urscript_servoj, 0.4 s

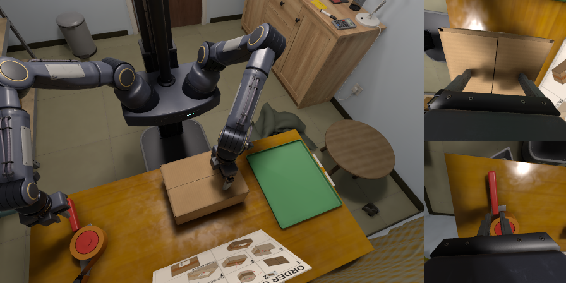R joints 50 43 40 72 -48 72 -15, 506 -477 129, 0 0 -100, -18 98 0, 20. L joints -3 47 21 84 -35 61 130, 524 67 138, 0 -8 -100, 100 3 0, 109. Torso joints 477. Base. Camera 822 -126 918, -47 23 -85, 34 94 7
servoj([0.8737, 0.7497, 0.7012, 1.2492, -0.8329, 1.2540, -0.2655]) # right
rq_move(209) # right
servoj([-0.0549, 0.8256, 0.3650, 1.4664, -0.6070, 1.0573, 2.2698]) # left
rq_move(3) # left
set_torso([0.477])
set_base([0.000, 0.000, 0.0000])

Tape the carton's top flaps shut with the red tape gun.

servoj([0.8746, 0.8173, 0.6582, 1.2658, -0.8652, 1.1685, -0.2493]) # right
rq_move(125) # right
servoj([-0.0502, 0.8339, 0.3606, 1.4757, -0.6129, 1.0408, 2.2692]) # left
rq_move(1) # left
set_base([0.000, 0.000, -0.0001])
